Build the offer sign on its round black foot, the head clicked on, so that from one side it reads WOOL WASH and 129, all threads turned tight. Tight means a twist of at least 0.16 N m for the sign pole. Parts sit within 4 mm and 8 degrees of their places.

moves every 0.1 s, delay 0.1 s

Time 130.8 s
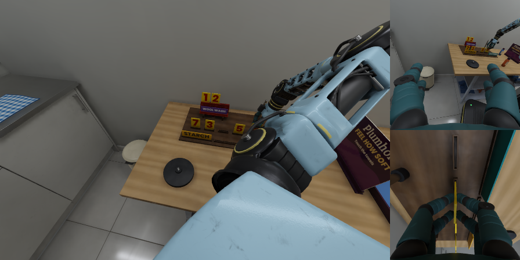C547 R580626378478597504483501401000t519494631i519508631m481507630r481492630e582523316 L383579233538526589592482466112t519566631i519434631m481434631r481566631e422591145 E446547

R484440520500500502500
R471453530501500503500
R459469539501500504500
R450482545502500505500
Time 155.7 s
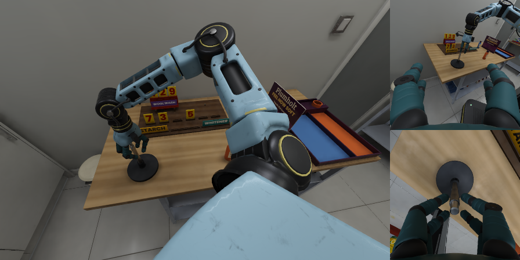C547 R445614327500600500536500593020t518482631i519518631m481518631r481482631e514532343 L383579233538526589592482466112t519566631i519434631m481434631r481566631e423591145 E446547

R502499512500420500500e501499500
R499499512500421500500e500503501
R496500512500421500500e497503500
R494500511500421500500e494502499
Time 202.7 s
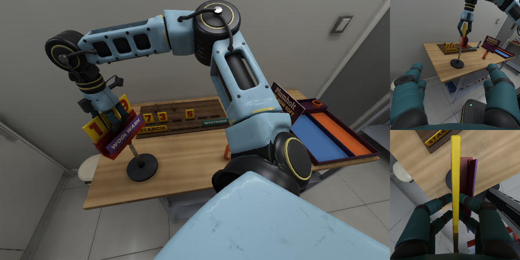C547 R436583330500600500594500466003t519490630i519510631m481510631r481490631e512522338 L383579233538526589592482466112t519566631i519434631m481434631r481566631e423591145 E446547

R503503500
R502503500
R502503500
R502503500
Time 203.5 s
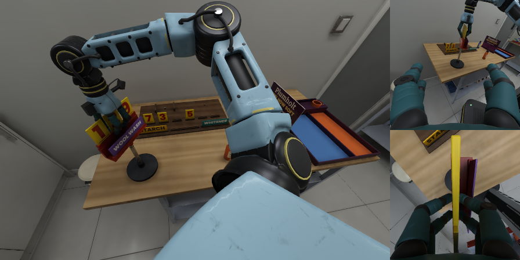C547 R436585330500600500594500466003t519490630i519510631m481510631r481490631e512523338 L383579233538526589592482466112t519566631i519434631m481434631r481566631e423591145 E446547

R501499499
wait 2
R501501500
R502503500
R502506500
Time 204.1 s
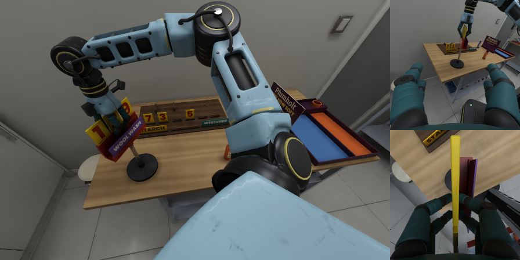C547 R436586330500600500594500466003t519490630i519510630m481510631r481490631e512523338 L383579233538526589592482466112t519566631i519434631m481434631r481566631e423591145 E446547

R502508500
R501511500
R501514500
R501513500
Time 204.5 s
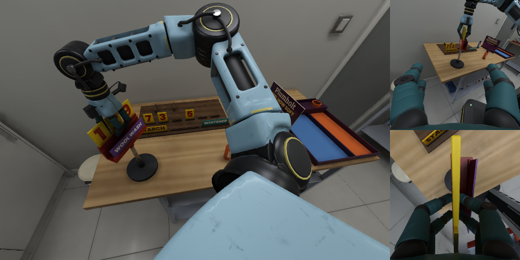C547 R436588330500600501594500466003t519490630i519510630m481510631r481490631e512523339 L383579233538526589592482466112t519566631i519434631m481434631r481566631e423591145 E446547

R502514500
hold
Rt500528482i500462470m500460468
hold
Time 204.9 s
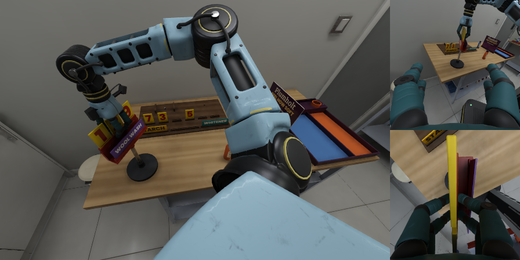C547 R436589330500600501594500466003t519490630i519510630m481510631r481490631e511524339 L383579233538526589592482466112t519566631i519434631m481434631r481566631e423591146 E446547

hold
R502505500
R502501500
R502498500e501503502
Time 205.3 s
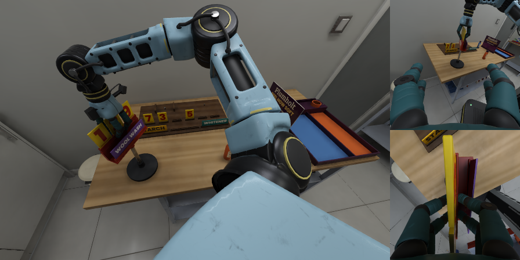C547 R436589330500600501594500466003t519490630i519510630m481510631r481490630e511524339 L383579233538526589592482466112t519566631i519434631m481434631r481566631e423591145 E446547

R502496500
R502496500
hold
R502496500
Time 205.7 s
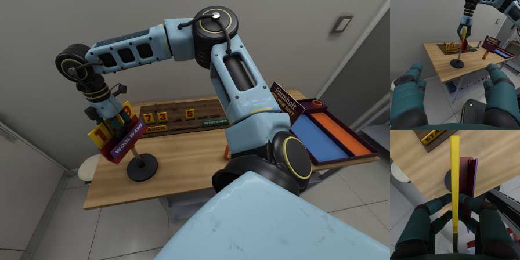C547 R436589330501600500594499466003t519491630i519510630m481510631r481490630e512524339 L383579233538526589592482466112t519566631i519434631m481434631r481566631e423591145 E446547

hold
hold
Rt500515492i500478487m500477487r500523487
R502494499t500499500i500499500m500499500r500499500
R502489499t500498500i500502500m500502500r500498500
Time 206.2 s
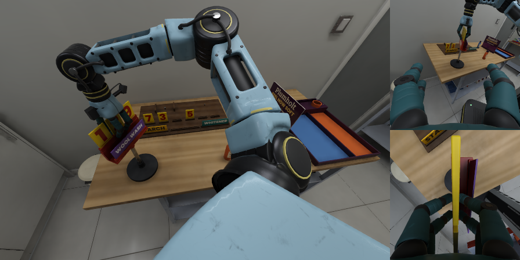C547 R436589330500600500594500466005t519490630i519511631m481511631r481490631e512524339 L384579233538526589592482466112t519566631i519434631m481434631r481566631e424591145 E446547

R502483499t500496500i500503500m500504500r500496500
R502477499502500504500t500490500i500510499m500510499r500490499
R502474499504500507500t500484501i500516500m500516500r500484500
R502467500506500511500t500487501i500513500m500513500
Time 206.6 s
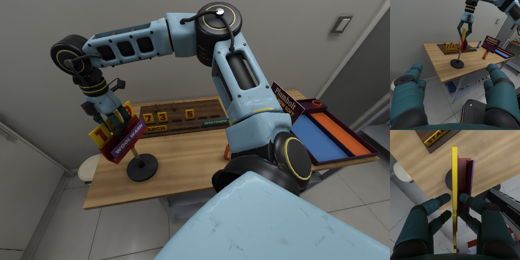C547 R436583330497600502594503466024t519480631i519520631m481520631r481480631e514522339 L383579233538526589592482466112t519566631i519434631m481434631r481566631e423591145 E446547

R503461500507500514500
R503457500508500516500i500503500e527489499
R503457499509500517500r500499500e527491499
R503461499508500515500e523494499
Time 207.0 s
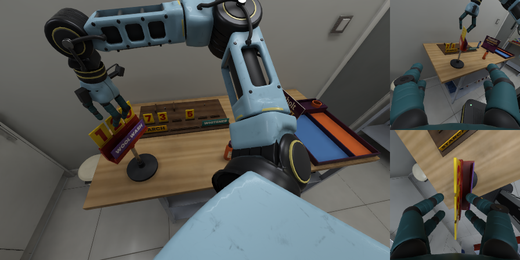C547 R436570330481598510592522467039t519472631i519528631m481528631r481472631e522518338 L383579233538526589592482466112t519566631i519434631m481434631r481566631e423591145 E446547

R502468499506500512500
R502479500504500508500
R502489500
hold
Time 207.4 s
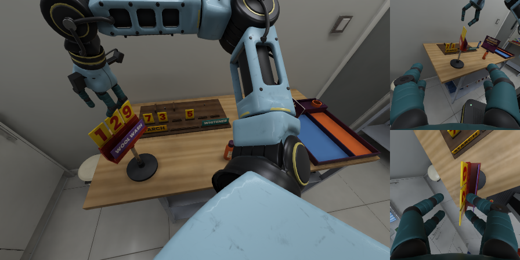C547 R436561330470594515589533469039t519472631i519528631m481528631r481472631e527516338 L383579233538526589592482466112t519566631i519434631m481434631r481566631e423591145 E446547

hold
hold
hold
B497500504
B489502516
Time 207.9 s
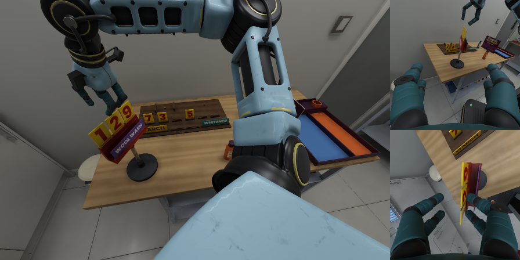C547 R436561330470594515589534469039t519472631i519528631m481528631r481472631e528516338 L383579233538526589592481466112t519566631i519434631m481434631r481566631e423591145 E446547

B477504533
R503497495 B465505549
B458505559
B454505565
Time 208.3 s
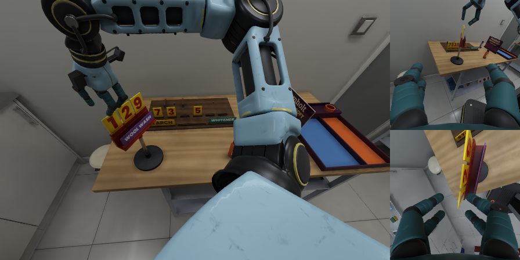C547 R437561329470594515589534469039t519472631i519528631m481528631r481472631e529516338 L384579232538526589592482466112t519566631i519434631m481434631r481566631e424591144 E446547

B454505565
B458505559
B466504549
B476503535
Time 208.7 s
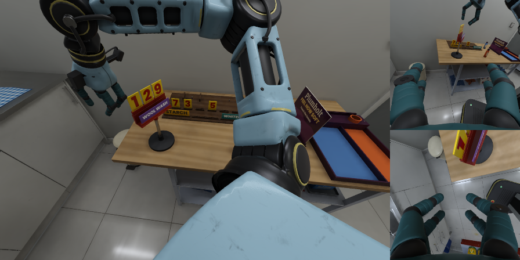C547 R436561330470594516589534469039t519472631i519528631m481528631r481472631e527516339 L383579233538526589592482466112t519566631i519434631m481434631r481566631e422591146 E446547

B488502518
hold
hold
hold
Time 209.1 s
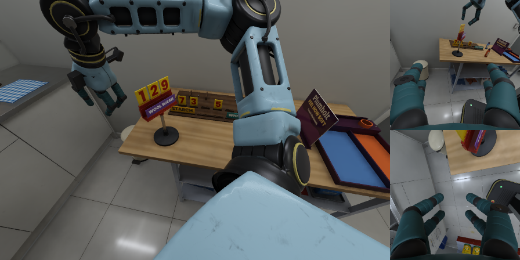C547 R436561330470594515589534469039t519472631i519528631m481528631r481472631e527516338 L383579233538526589592481466112t519566631i519434631m481434631r481566631e423591145 E446547

hold
hold
hold
hold
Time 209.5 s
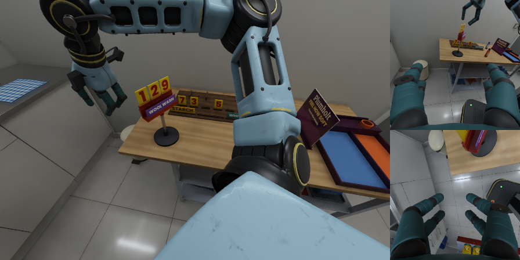C547 R436561330470594516589534469039t519472631i519528631m481528631r481472631e527516338 L383579233538526589592482466112t519566631i519434631m481434631r481566631e423591145 E446547

hold
R510511507496504503500
R521521512492509506500
R532531518488513508500
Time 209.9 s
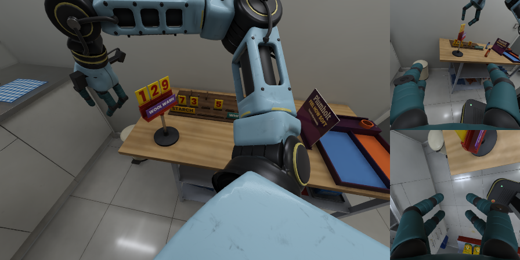C547 R438564331468594514587535465039t519472631i519528631m481528631r481472631e531518340 L383579233538526589592481466112t519566631i519434631m481434631r481566631e424591145 E446547

R537536522486515509500
R538540524485516509500
R538541524484517510500
R538541523484517510500
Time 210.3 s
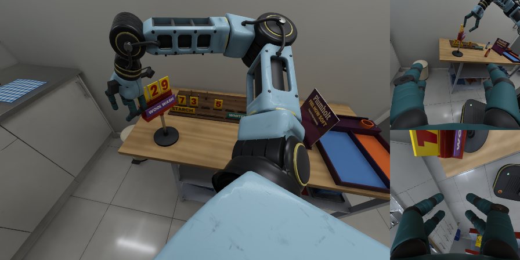C547 R449576339460592505576536445039t519472631i519528631m481528631r481472631e547531344 L383579233538526589592482466112t519566631i519434631m481434631r481566631e423591145 E446547

R538541522484517510500
R538541522485516510500
R538542523485517510500
R538542523485517510500
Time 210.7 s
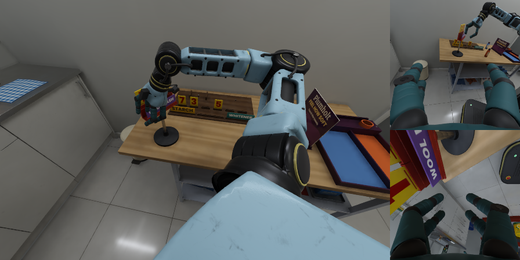C547 R460589346450587497560532427039t519472631i519528631m481528631r481472631e564549342 L383579233538526589592482466112t519566631i519434631m481434631r481566631e423591145 E446547

R539542523484517509500e540552472
R539542522484517509500
R539542523485517509500
R539542523485517510500
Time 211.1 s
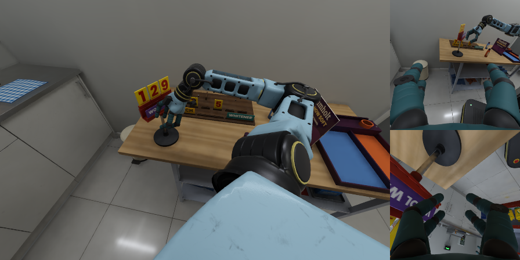C547 R471602354440580492542523412039t519472631i519528631m481528631r481472631e576566333 L383579233538526589592482466112t519566631i519434631m481434631r481566631e423591145 E446547

R538542523485517510500
R537542523485517510500
R534542525485517509500
R520541528486516509500
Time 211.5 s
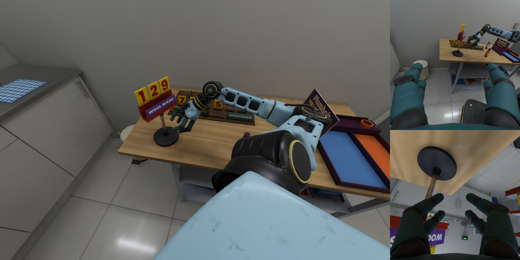C547 R482615362431571491523510403039t519472631i519528631m481528631r481472631e583577322 L383579233538526589592482466112t519566631i519434631m481434631r481566631e423591145 E446547

R504538532488514508500e491507507
R484530532492509505500
R470521530
R464513526499503501500
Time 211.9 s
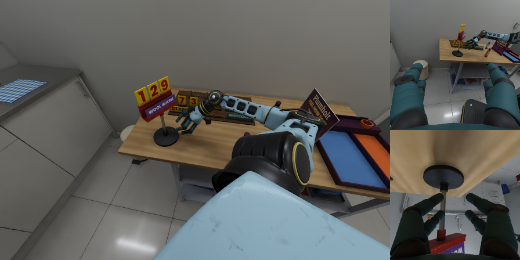C547 R479626372425565491512500401039t519472631i519528631m481528631r481472631e578577327 L383579233538526589592482466112t519566631i519434631m481434631r481566631e422591145 E446547

R467507523
R478503516
hold
R497499504501501499500
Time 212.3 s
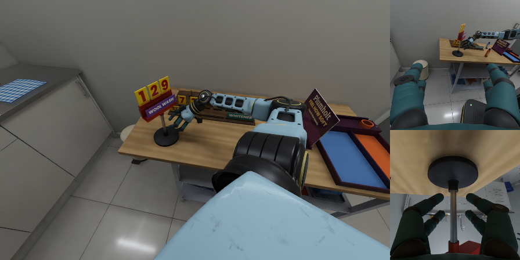C547 R471628377424565492511500401039t519472631i519528631m481528631r481472631e571574335 L383579233538526589592482466112t519566631i519434631m481434631r481566631e423591145 E446547

hold
hold
hold
R492506498
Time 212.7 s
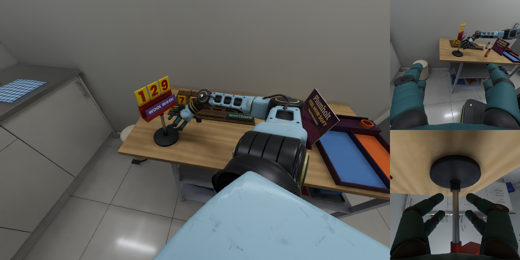C547 R471628378425566492510500401039t519472631i519528631m481528631r481472631e570573335 L383579233538526589592482466112t519566631i519434631m481434631r481566631e423591145 E446547

R483513497
R475520497
R471524496
R471523496
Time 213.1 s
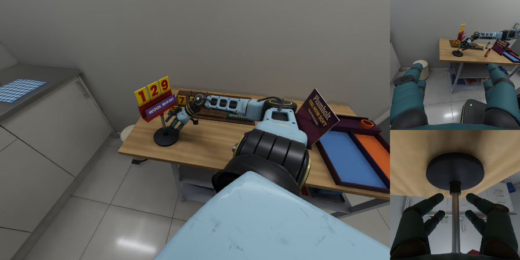C547 R464633377425566492510500401039t519472631i519528631m481528631r481472631e565578336 L383579233538526589592482466112t519566631i519434631m481434631r481566631e423591145 E446547

R475520496
R483513497
R491507498
hold
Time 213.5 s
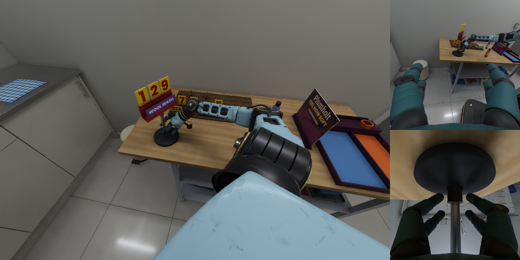C547 R458639376425566492510500401039t519472631i519528631m481528631r481472631e559584336 L383579233538526589592482466112t519566631i519434631m481434631r481566631e423591145 E446547

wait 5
R500499499
hold
hold
hold
Rt500512500i500489500m500488500r500512500
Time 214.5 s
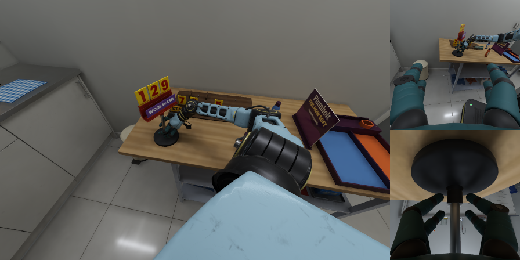C547 R457639376425566492510500401039t519472631i519528631m481528631r481472631e559585336 L383579233538526589592482466112t519566631i519434631m481434631r481566631e423591145 E446547

Ri500488500
Rt500508500i500492500m500491500r500508500
R501499499t500506497i500490496m500489496r500510496
Rt500517491i500473487m500476487r500524488
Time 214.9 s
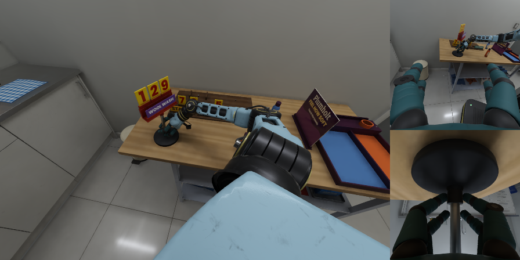C547 R457639376425566492510500401024t519480631i519520631m481516631r481483630e559585336 L383579233538526589592482466112t519566631i519434631m481434631r481566631e423591145 E446547

Rt500527485i500461475m500464476r500536477
R502499500500504500500t500528485i500460474r500530479
R503498500500512500500t500530485i500458473m500474482r500526482
R503498500500519499500t500529485
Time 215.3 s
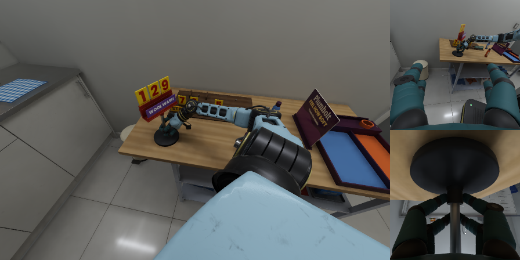C547 R457639376425566495506500400020t519482630i519519630m481505625r481495625e560584336 L383579233538526589592481466112t519566631i519434631m481434631r481566631e423591145 E446547

R504499500500523499500
R504499499500525500500
R505499498500525500500
R504498497500525501500
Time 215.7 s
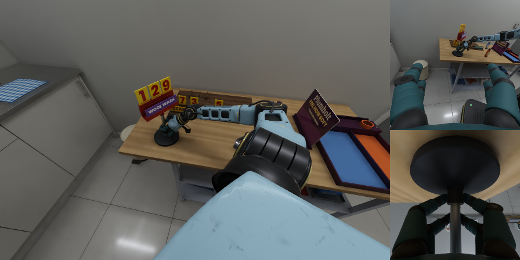C547 R458639377427566515481500402019t518482630i519518630m481505625r481495626e564578338 L384579233538526589592481466112t519566631i519434631m481434631r481566631e424591145 E446547

R504498497500525501500
R504498497500526501500
R504498498500527500500i500461475
R504498499500524500500
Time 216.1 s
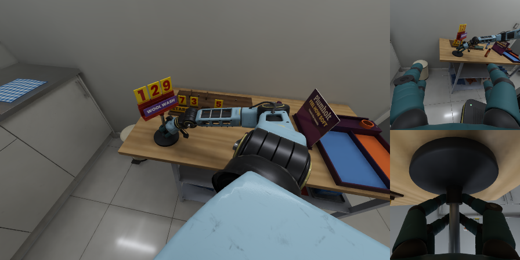C547 R458639376433566533456500410019t518481631i519516630m481505625r481495626e565582334 L384579233538526589592482466112t519566631i519434631m481434631r481566631e423591144 E446547

Rt501529485i500463476m500476483r500525483
hold
Ri499464478m500476484r500524484
hold
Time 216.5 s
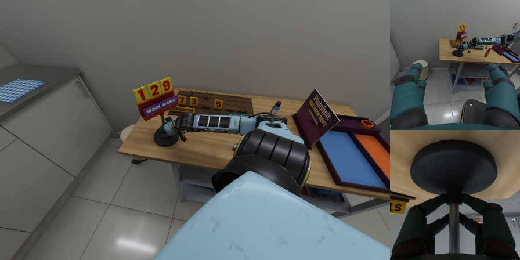C547 R458639377437566541445500416019t518481631i519516630m481505626r481495626e564588332 L383579233538526589592482466112t519566631i519434631m481434631r481566631e423591145 E446547

R502498500500502500500t501528486i499465478m500477484r500523484
hold
Rt501527486i499465479m500478485r500523485
Ri499466480r500522485
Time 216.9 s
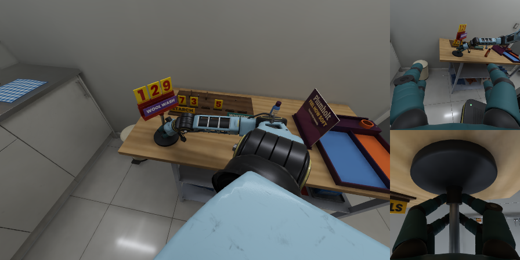C547 R458639377438566542444500417019t518481631i519516630m481505626r481495626e564588331 L383579233538526589592482466112t519566631i519434631m481434631r481566631e423591145 E446547

R502498499t500514494i499481492m500488493r500512493
R503497499t499500500i500500499m500499500r500500499
Rt500498500i500502500m500502500r500498500
R503496498t500496500i500504500m500504500r500496500
R504496497t501490500i500509500m500515502r500486502
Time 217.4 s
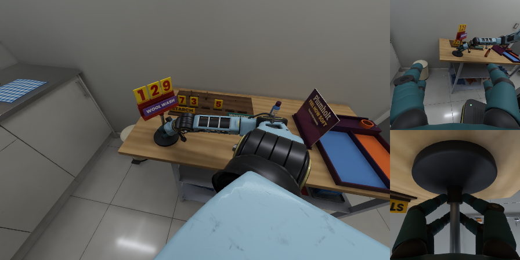C547 R458638377438566542444500417025t518479631i519520630m481507626r481492626e564588331 L383579233538526589592482466112t519566631i519434631m481434631r481566631e423591145 E446547

R505495496t501489500i500513501m500519504r500482504
R508492495t500493500i500509501m500518504r500483504
R511489492t500498500m500513503r500488503e512484502
R517485488i500501500r500493501
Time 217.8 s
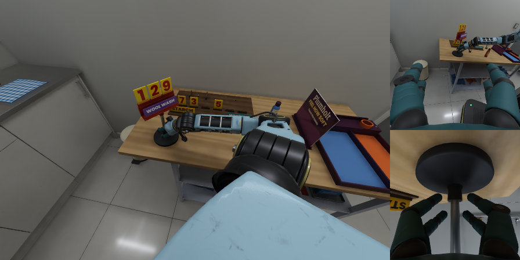C547 R460636376438566542443500418045t518469631i519530631m481526630r481474630e567585332 L383579233538526589592482466112t519566631i519434631m481434631r481566631e423591145 E446547

R524482483
R532478478m500502500e533478485
R542475474r500498500e541492466
R552473480m500501500e545506447
